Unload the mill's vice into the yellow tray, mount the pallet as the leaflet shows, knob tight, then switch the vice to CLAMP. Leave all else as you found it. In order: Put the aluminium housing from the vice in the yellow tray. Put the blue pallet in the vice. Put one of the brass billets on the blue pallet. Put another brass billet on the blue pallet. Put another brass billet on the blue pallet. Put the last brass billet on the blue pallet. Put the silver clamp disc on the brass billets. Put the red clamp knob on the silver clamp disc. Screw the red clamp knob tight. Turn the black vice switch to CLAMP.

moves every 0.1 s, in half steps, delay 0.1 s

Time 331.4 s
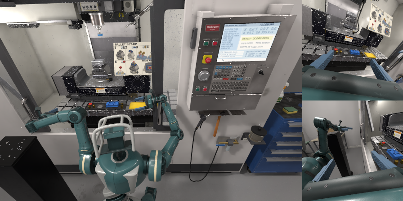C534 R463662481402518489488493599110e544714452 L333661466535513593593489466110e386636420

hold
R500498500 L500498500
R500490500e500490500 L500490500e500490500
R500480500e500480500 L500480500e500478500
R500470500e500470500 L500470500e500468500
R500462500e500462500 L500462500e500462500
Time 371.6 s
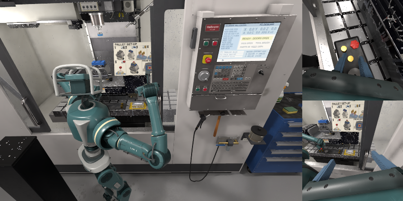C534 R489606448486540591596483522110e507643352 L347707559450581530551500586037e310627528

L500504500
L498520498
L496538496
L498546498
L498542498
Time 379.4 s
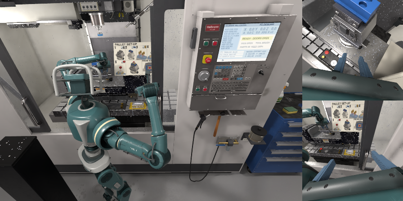C534 R489606448486540591596483523110e507643352 L387638576478580556593500536036e328599522

L546590464500530500500
L545594470500530500500
L547594472500530500500
L548594476500530500500
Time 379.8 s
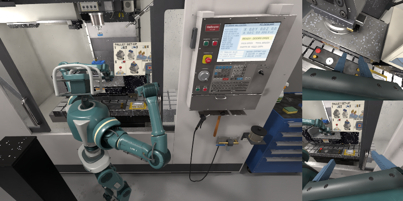C534 R489606448486540591596483522110e507643352 L397658568491579560599500514036e329604527

L550596481500530500500
L549596487498528500500
L551598491498526500500
L549596497498526498500
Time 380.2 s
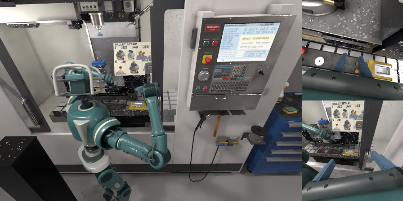C534 R489606448486540591596483522110e507643352 L407679564504580560600501493036e338606535

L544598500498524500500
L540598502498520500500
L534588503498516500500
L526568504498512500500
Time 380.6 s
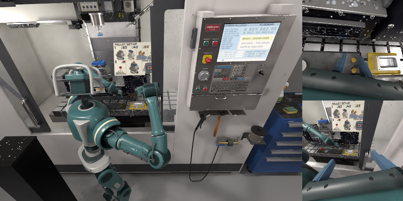C534 R489606448486540591596483522110e507643352 L417700563513581557597500477036e350613543

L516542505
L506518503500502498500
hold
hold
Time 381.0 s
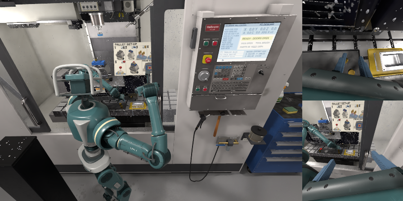C534 R489606448486540591596483522110e507643352 L419707564516581556596500473036e354616545

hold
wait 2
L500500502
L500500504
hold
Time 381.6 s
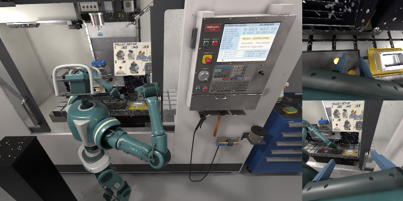C534 R489606448486540591596483522110e507643352 L419707564516581556596500473036e354616545

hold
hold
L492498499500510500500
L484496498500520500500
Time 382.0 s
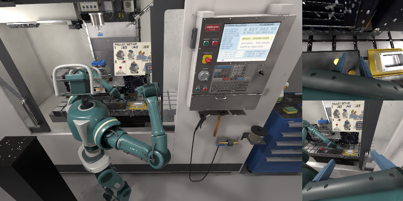C534 R489606448486540591596483522110e507643352 L419707565517581556596500471036e352616545

L476496498500528500500
L474496498500530500500
L474498498500532500500
L474498498500532500500e434512476
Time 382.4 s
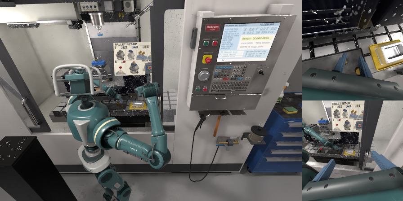C534 R489606448486540591596483523110e507643352 L414706564529581551587500450036e336619542

L474500498500532500500
L476502496500530500500
L480506496500526500500
L482506498500520500500
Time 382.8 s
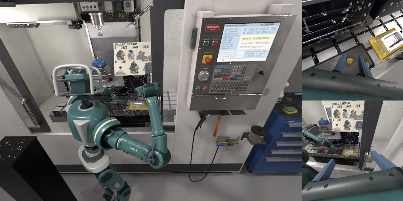C534 R489606448486540591596483523110e506643352 L409707563540581543574500432036e325620537

L490502501500512502500
L496500502
hold
hold
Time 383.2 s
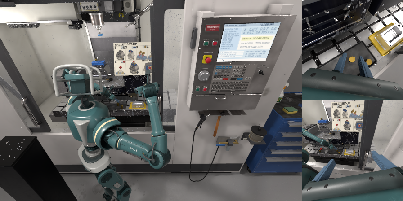C534 R489606448486540591596483522110e507643352 L408707563542581541570500428036e324618535

L500520498
L500540498
L500546498
L500540498e495544516
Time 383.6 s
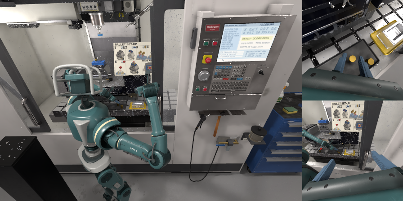C534 R489606448486540591596483522110e507643352 L408714563542581541570500429036e323627538

L500524498
L500508500
hold
L500500500500500500464
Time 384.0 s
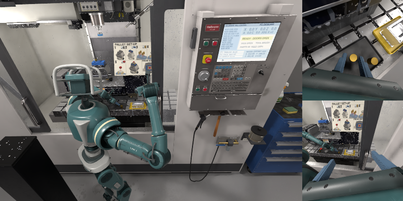C534 R489606448486540591596483522110e507643352 L408717563542581541570500429036e323630539

L500500500
hold
hold
hold
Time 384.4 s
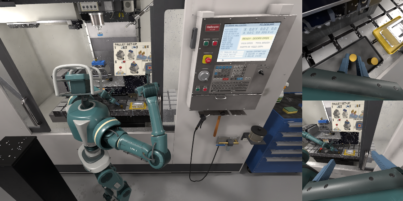C534 R489606448486540591596483522110e507643352 L408717563542581541570500429021e323630539

hold
L500476500
L500448502
L496422504e512404461
L489408505500500498500e518382439
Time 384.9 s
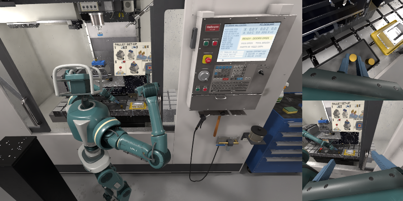C534 R489606448486540591596483522110e507643352 L407707563542581541570500429021e324619535

L483398508e522372418
L479396510e515392407
L477398514e490434413
L476402518e448492435
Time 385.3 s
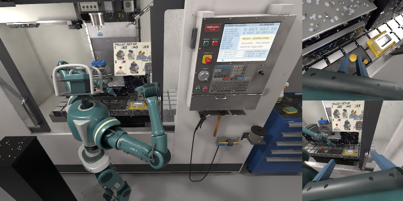C534 R489606448486540591596483522110e507643352 L403686565542581542570500429021e325597516

L474404518500502498500e428528455
L472404517498504498500e435536466
L472402519498504500500
L474402520498504500500
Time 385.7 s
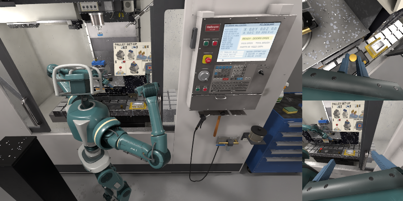C534 R489606448486540591596483523110e506643352 L397665570543580541569500427021e311603508

L474402524500504500500
L471404527500504500500
L469404531500504500500
L469404533500504500500
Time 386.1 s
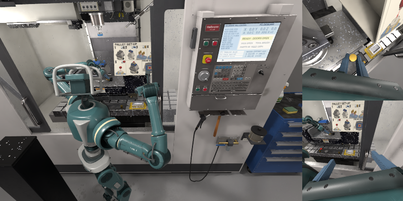C534 R489606448486540591596483522110e506643352 L390643576545580540567500425021e308607507

L470406537500504500500
L470408539500504500500
L468410545500506500500
L467414549500506500500
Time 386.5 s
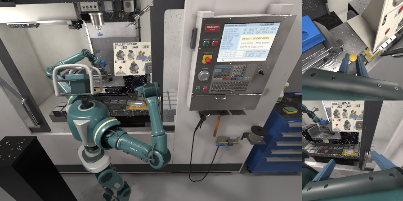C534 R489606448486540591596483522110e506643352 L384623584546581537564499423021e311605511

L466422559502504500500
L465430571502504500500
L466452581502504500500
L468476587502502500500
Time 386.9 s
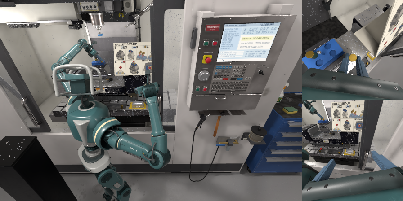C534 R489606448486540591596483522110e506643352 L376609599547581535561499421021e323601520

L470500584
L475514574502500500500
L475520556
L476520538
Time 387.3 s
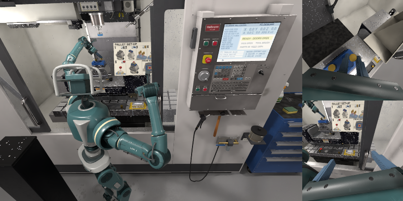C534 R489606448486540591596483522110e506643352 L371612615547581535560500420021e335603530

L484512519
L491504507
hold
hold
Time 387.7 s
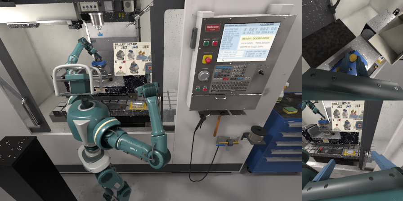C534 R489606448486540591596483522110e506643352 L368613617547581536561500420021e336604532

L502506498
L502514496
L500516496
L500512498
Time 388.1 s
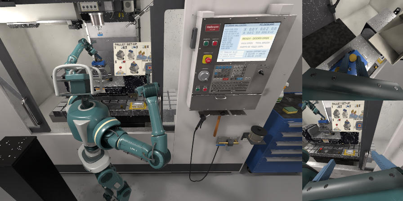C534 R489606448486540591596483522110e507643352 L369616617547581536561500420021e333605531

L500512498
L500512500
L500508500
hold
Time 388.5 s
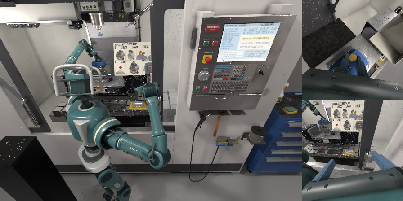C534 R489606448486540591596483522110e507643352 L369618617547580536561500420021e331605530

hold
hold
L500504500498500500515
L500504500498500500509
hold
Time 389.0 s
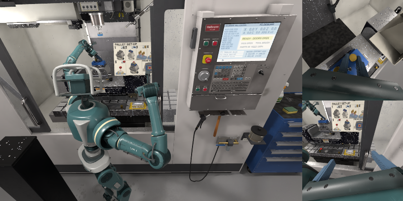C534 R489606448486540591596483522110e506643352 L369618617547581536561500420030e331606530

hold
L494488495
L483468486
L473450471500500500506
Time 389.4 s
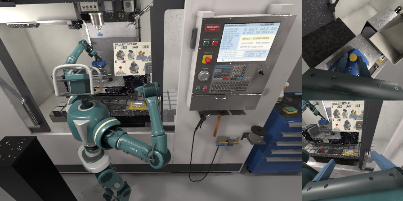C534 R489606448486540591596483522110e507643352 L368616616547581535561500420030e331605530

L460442452
L464456438500496502500
L485488426498490502500
L503520422498488504500
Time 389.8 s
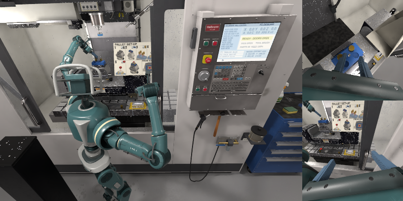C534 R489606448486540591596483523110e507643352 L361607606546581537562500422036e323602521

L521546424496486504500
L537562429496484502500
L548574434496484502500
L552578439496486504500e472504457
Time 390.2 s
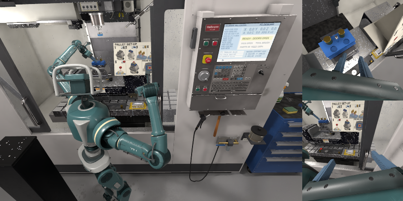C534 R489606448486540591596483523110e507643352 L367617590540582540571500429036e309607509

L554578443494486503500
L553580445494486503500
L555582447496486504500e495498487
L555584449496486504500e498502502
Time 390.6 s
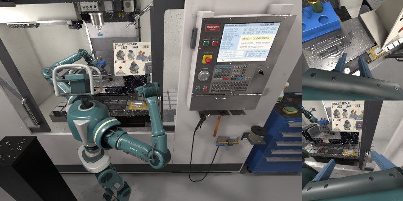C534 R489606448486540591596483522110e507643352 L378634577533584542578500437036e307605504

L555582451496486502500e510492505
L555584453496486502500e517490516
L557582455496488504500e523490528
L558586457494488503500e537482536
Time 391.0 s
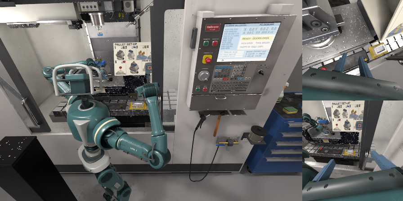C534 R489606448486540591596483522110e506643352 L390652566527586543584500446036e310603507

L556588461494486503500e545486551
L556588465494486501500e557484556
L555592469494488501500e568488563
L555592473494488503500e580494570
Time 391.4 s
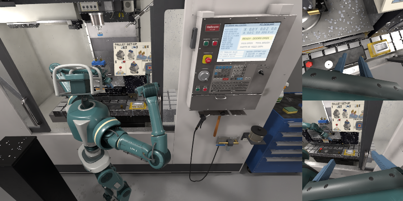C534 R489606448486540591596483522110e506643352 L402670558521588541589500454036e323599518

L554596479492488503500e587510579
L554598485492490503500e589524579
L547600490492492503500e583540576
L541598494492492503500e580542566
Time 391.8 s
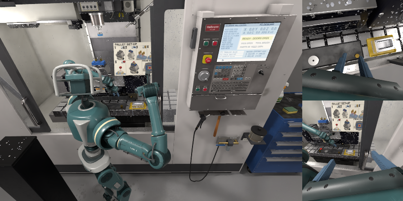C534 R489606448486540591596483522110e507643352 L413691553515591538592501461036e342604534

L530582497492494501500e564542550
L522560500e537540536
L510532501498498500500e514528521
hold
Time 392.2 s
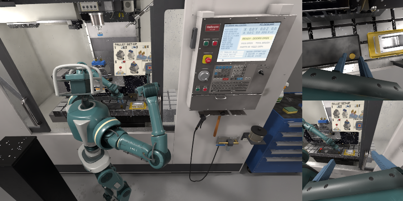C534 R489606448486540591596483522110e507643352 L419707552513593534593500464036e352611542

hold
hold
L500518502
L500538504
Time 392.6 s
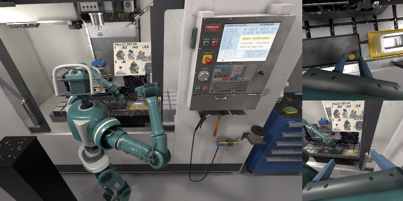C534 R489606448486540591596483522110e507643352 L419707552513593534594500465036e353612543

L500546504
L498540502
L498524500
hold
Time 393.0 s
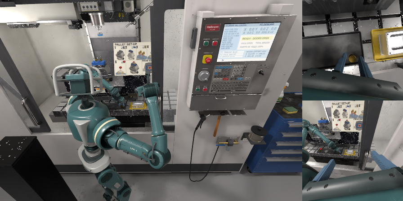C534 R489606448486540591596483522110e507643352 L419716553512593533594500465036e356616546

hold
L500500500500500500464
hold
hold
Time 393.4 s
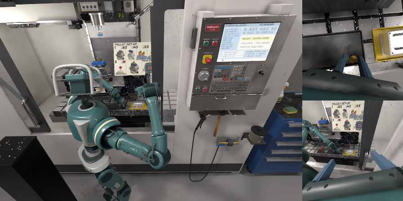C534 R489606448486540591596483522110e506643352 L419717553512593533594500465026e356616546

hold
hold
hold
L500476500
L496450500
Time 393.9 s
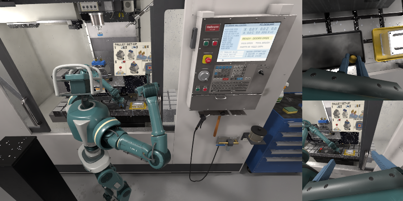C534 R489606448486540591596483522110e506643352 L419716553512594533594500465021e355615545

L486428499
L472414499
L460408500502498500500
L452408501
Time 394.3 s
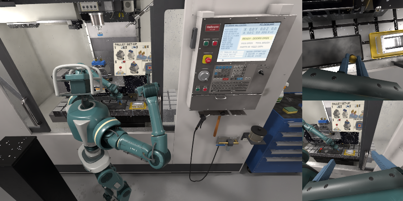C534 R489606448486540591596483523110e506643352 L415700553513593534594500465021e341610539

L445410503500498500500
L441410506
L439412512
L440414518
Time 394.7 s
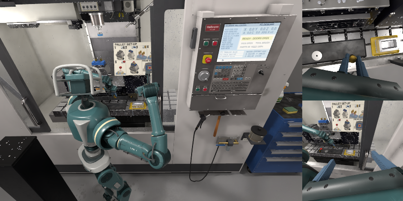C534 R489606448486540591596483523110e506643352 L403681554513593535594499466021e320615530

L440416520
L439414524
L441416529500500500500
L441416533
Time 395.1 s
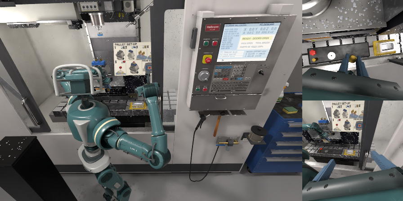C534 R489606448486540591596483523110e506643352 L390663559513593535594500466021e309622524

L440416535
L440414535
L444416537
L444418539500500500500
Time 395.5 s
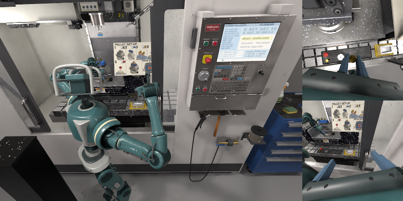C534 R489606448486540591596483522110e506643352 L378645566513593535594500466021e306620520

L444418541
L446418543
L447422545500500502500
L449422549
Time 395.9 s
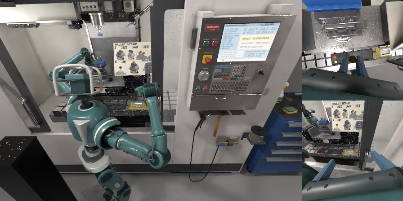C534 R489606448486540591596483522110e506643352 L366628576513593534594499465021e309614517

L452426558
L456434566502500500500
L462446579
L474462588
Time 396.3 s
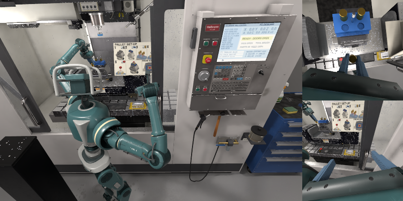C534 R489606448486540591596483522110e506643352 L356613589513594533594499465021e319604519

L488486587502500500500
L503508577
L506518561
L506520541
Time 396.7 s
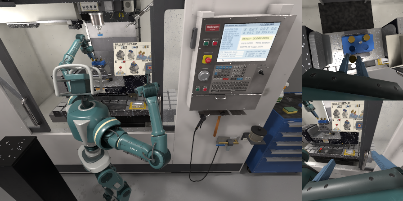C534 R489606448486540591596483522110e506643352 L354611606513594533594499465021e333601528

L504514520502500500500
L501506506
hold
hold
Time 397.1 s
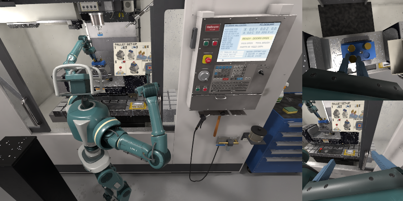C534 R489606448486540591596483522110e506643352 L355614610513593533594500465021e334602529

L502508500
L504516500
L502520500
L500518498
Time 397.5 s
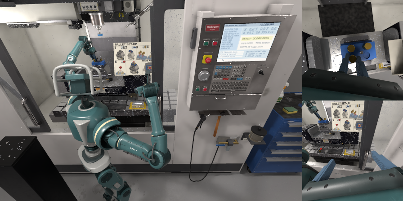C534 R489606448486540591596483522110e507643352 L356616610513593533594500465021e332603529

hold
hold
hold
L500504500500500500514
